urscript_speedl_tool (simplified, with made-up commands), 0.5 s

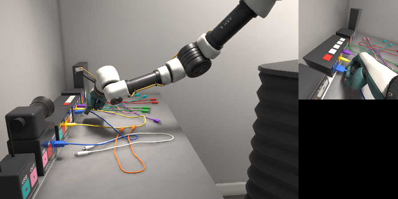R -261 316 937, -46 89 -4, -11 -2 99, 0, tips 18 37 106, 19 50 107, 6 45 63, -10 43 56, -22 42 51. Base. Camera 1132, 0 26 96, 100 0 0

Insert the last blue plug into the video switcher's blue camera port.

speedl(in_tool([0.009, -0.002, 0.002, 0.00, 0.00, 0.00]), a=5)
rq_move(255)
set_thumb([0.000, 0.000, 0.000])
set_index([0.000, 0.000, 0.000])
set_middle([0.000, 0.000, 0.000])
set_ring([0.000, 0.000, 0.000])
set_little([0.000, 0.000, 0.000])
set_base([0.000, 0.000, 0.002])
